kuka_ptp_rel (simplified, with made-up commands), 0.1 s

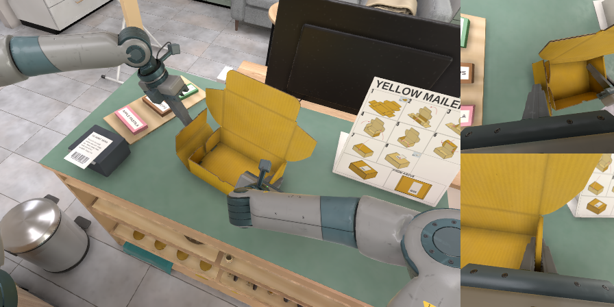R joints 107 6 -122 111 42 -75 122, 681 32 820, 79 1 -62, 2 -100 0, 9. L joints 117 59 -113 101 110 -67 40, 636 329 916, 22 -32 -92, 2 -94 33, 0. Torso joints 543. Base. Camera 247 -75 1490, 51 33 -79, 58 -81 4

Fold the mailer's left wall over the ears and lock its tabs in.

R: GRIP(8.4)
L: PTP_REL {A1 -0.42, A2 -1.10, A3 0.06, A4 0.71, A5 -0.21, A6 1.00, A7 1.71}
L: GRIP(40.0)
